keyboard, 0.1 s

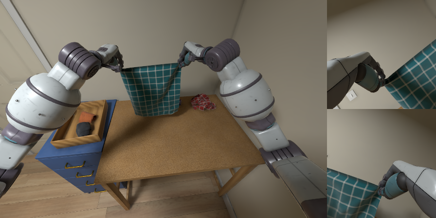R 91 245 639, -35 79 50, -11 -57 81, 0, tips 20 50 154, 30 62 155, 6 60 153. L -223 248 602, 1 80 60, -4 60 -80, 0, tips 22 -52 151, 30 -70 154, 6 -64 151. Base. Head -6 41. Camera 1507, 0 66 75, 100 0 0

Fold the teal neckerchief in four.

R> a1 f3 s1 L> a1 f4
